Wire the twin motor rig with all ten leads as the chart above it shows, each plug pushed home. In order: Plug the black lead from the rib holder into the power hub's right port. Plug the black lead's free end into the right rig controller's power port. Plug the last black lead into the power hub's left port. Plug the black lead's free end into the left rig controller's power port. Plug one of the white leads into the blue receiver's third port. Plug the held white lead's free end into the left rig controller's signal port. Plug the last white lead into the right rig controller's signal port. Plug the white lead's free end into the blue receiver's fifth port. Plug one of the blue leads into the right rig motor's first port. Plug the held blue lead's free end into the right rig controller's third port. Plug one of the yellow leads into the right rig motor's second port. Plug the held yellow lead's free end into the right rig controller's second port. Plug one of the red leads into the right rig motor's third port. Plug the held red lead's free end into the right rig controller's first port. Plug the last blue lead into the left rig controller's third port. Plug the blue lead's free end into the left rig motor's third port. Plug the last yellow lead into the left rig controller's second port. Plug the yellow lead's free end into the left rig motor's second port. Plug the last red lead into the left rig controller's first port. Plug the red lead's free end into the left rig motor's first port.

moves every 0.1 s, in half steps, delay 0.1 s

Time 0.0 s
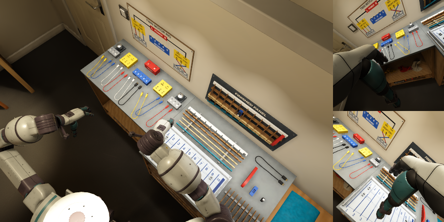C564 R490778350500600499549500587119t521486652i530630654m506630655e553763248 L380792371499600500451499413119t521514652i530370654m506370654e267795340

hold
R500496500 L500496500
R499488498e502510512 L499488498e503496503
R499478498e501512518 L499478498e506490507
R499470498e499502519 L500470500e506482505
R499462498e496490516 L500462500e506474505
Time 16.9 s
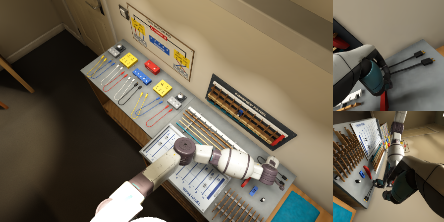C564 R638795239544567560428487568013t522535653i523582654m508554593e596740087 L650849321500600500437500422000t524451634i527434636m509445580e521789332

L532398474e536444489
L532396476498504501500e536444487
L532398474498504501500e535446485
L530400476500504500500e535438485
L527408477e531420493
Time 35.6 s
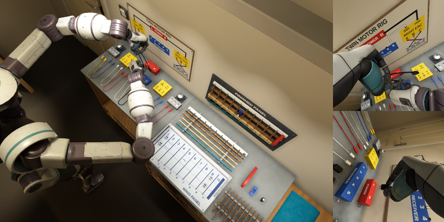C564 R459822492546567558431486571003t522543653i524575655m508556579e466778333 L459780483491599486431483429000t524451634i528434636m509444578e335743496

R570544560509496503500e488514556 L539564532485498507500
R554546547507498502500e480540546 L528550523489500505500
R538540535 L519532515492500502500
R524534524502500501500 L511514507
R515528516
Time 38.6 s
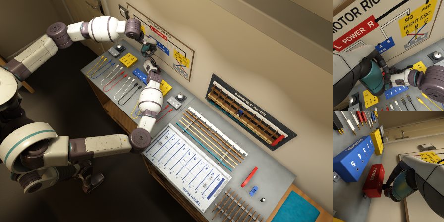C564 R475840507541565563429479567002t520543653i524575655m509556578e459791345 L467794489486596474433472432000t524451634i528434636m509444578e342748492

R501506502t507534485i507466484
R501506502500498500500t507537483i507464482
R501506502t507538483i507463482m500500499
R501508502t508537483
R499508504
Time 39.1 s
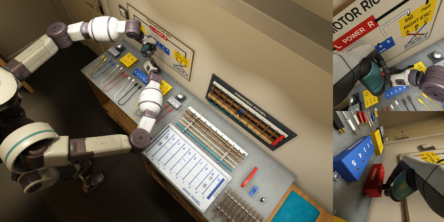C564 R475840507541565564429479567000t520545652i524574654m509556580e459792346 L467794489486596474433472432000t524451634i528434636m509444578e342748492

R499512502
R501518502
R502520501498500501500
R502520501
R502516501
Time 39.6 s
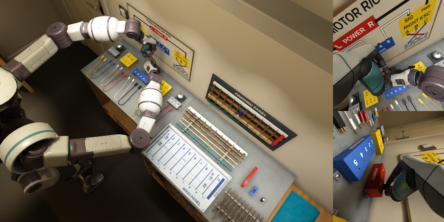C564 R475842507541565564429479567000t519546652i525575655m509556579e458793346 L467794489486596475433472432000t524451634i528434636m509444578e342748492

R502514499t511535484i507462481
Re499500502
R501512502
R499506502
R499500502
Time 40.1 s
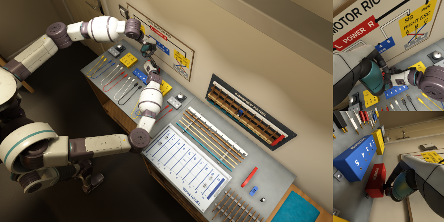C564 R475842507541565564429479567000t519545652i524575654m509556579e458792346 L467794489486596475433472432000t524451634i528434636m509444578e342748492

R499498502
R498498501
hold
Rt512536483
hold
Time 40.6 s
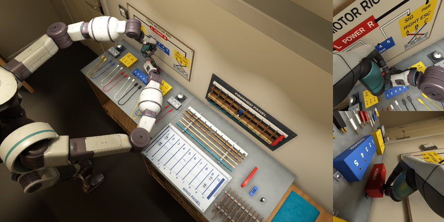C564 R475842507541566563429480567000t520545652i524575654m509556579e459792346 L467794489486596474433472432000t524451634i528434636m509444578e342748492

hold
Rt507523492i504476491
Rt501504499i500496499
Rt500499500i500501500
hold
Rt501500500i500501500
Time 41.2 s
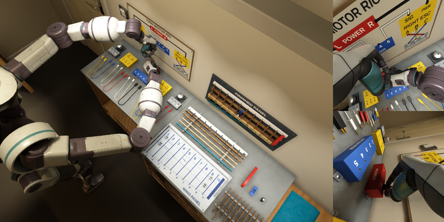C564 R475842507541566563429480567004t519542653i524577655m509556579e459792346 L467794489486596474433472432000t524451634i528434636m509444578e342748492

hold
Rt500497499i499504499
Rt501492500i498507500m500501504
Rt502491500i499506500m500500506
Rt502494501i500503501m500499505
R497496497t501499501i500499500m500498508
